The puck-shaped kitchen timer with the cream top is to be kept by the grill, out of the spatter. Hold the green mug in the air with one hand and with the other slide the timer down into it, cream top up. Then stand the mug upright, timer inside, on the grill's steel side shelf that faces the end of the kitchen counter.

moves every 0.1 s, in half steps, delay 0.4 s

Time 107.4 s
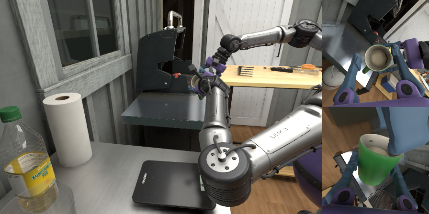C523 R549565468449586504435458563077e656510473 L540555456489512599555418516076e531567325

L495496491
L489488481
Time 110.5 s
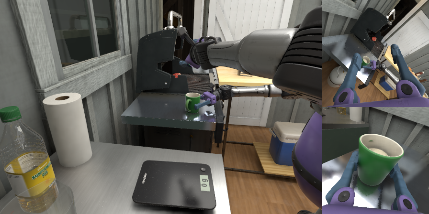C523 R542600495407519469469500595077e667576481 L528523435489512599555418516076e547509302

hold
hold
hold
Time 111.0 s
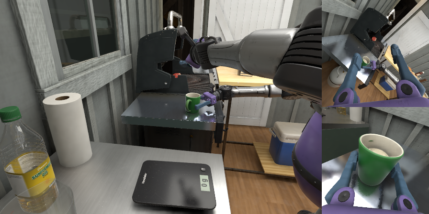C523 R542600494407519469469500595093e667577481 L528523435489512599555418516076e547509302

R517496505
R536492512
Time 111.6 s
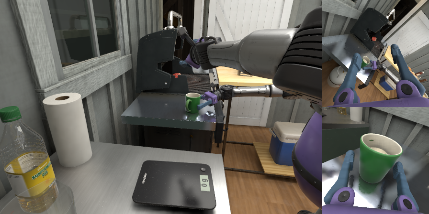C523 R545599495407519469469500595100e669577482 L528523435489512599555418516076e547509302

R563442522
R548450515e551466528
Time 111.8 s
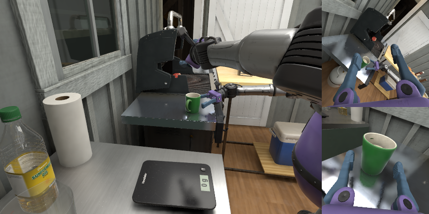C523 R552597498407519470469500595100e676578487 L528523435489512599555418516076e547509302

R531466510e532476518
R517482505
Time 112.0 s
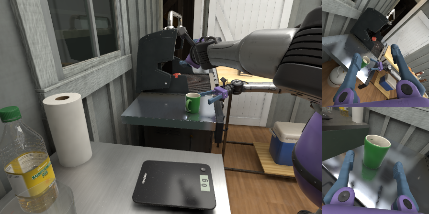C523 R559594500407519470469500595100e686577492 L528523435489512599555418516076e547509302

hold
R500498500
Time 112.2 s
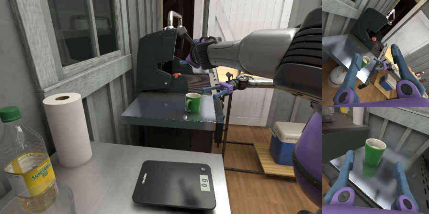C523 R567586503407519470469500595100e694574496 L528523435489512599555418516076e547509302

hold
hold
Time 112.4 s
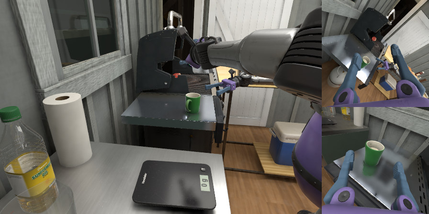C523 R570583504407519470469500595100e699571499 L528523435489512599555418516076e547509302

hold
hold
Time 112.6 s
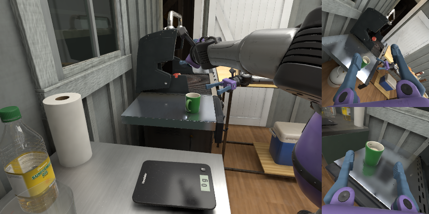C523 R571582504407519470469500595100e699570499 L528523435489512599555418516076e547509302

hold
hold
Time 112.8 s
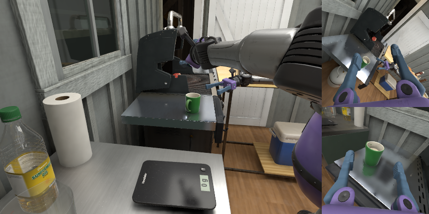C523 R571582504407519469469500595100e699570499 L528523435489512599555418516076e547509302

hold
hold
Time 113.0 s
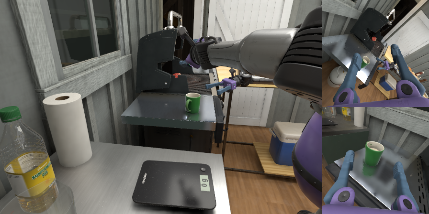C523 R571582504407519469469500595100e699570499 L528523435489512599555418516076e547509302

hold
hold
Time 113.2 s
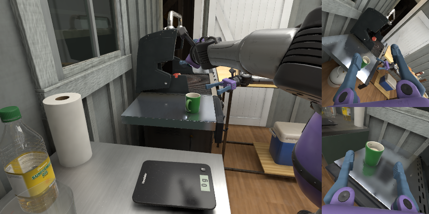C523 R571582504407519469469500595100e699571499 L528523435489512599555418516076e547509302

done
